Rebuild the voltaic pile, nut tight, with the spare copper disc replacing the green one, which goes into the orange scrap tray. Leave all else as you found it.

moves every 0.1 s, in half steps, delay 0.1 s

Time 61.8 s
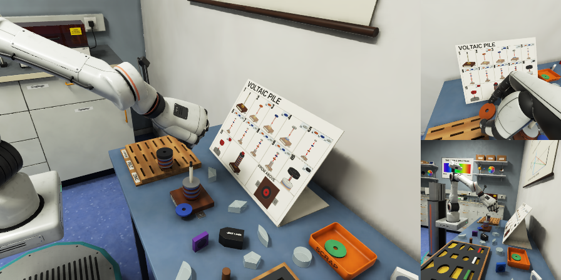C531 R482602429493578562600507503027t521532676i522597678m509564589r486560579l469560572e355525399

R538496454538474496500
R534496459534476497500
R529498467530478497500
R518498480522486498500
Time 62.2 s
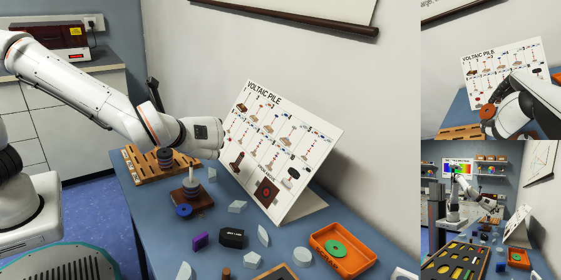C531 R489600421481561577597501523027t521533676i522597678m509564589r486560579l469560572e376531391

R507500491
hold
R496498500
hold
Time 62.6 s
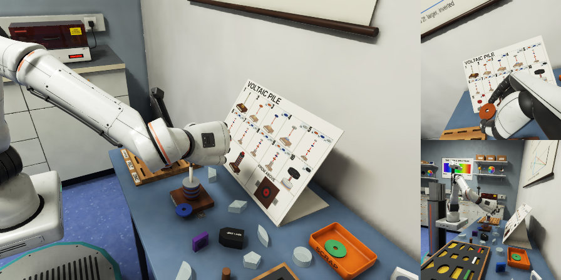C531 R490600420480558579597500525027t521533676i522597678m509564589r486560579l469560572e379532389

R495498488
R491500473t502510498i501490498r499501500
R488500455
R485500445
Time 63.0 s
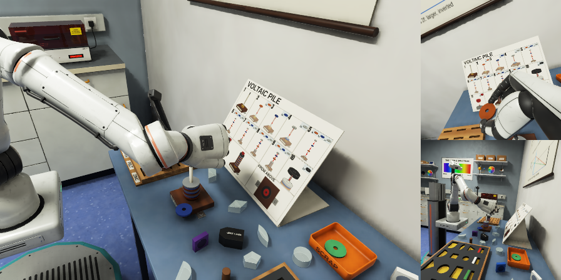C531 R489601415480558579597500524027t522533676i521597678m509564589r486561580l469560572e379532388

R484500441
R484502439
R487502445
R488502457
